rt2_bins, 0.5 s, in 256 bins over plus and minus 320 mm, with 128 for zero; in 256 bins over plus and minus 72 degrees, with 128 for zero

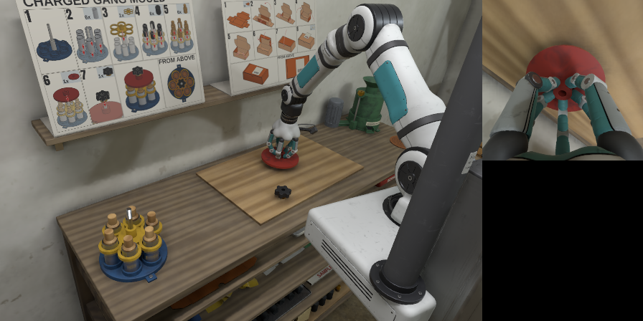R 678 -50 56, 16 -3 -99, -14 99 -5, 25, tips 0 -21 146, 19 -6 146, 12 17 146, -11 16 146, -19 -7 146. Base. Camera -305 629 723, 76 -40 -52, -42 -90 7

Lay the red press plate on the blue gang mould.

0 106 177 143 128 129 128 239 128 128 128 128 128 128 128 128 128 128 128 128 128 128 128 128 128 128
